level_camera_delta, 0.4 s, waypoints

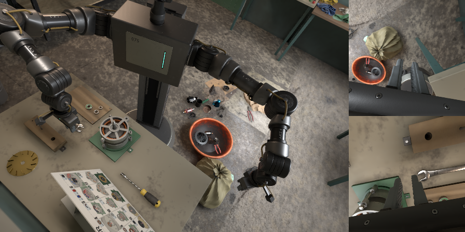R -310 838 458, 0 100 0, -82 0 58, 20. L 494 898 254, -1 100 0, -97 -1 -26, 17. Base. Camera 973, 15 81 56, 98 -18 0

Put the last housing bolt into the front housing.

R340512536500499499500 L500500500
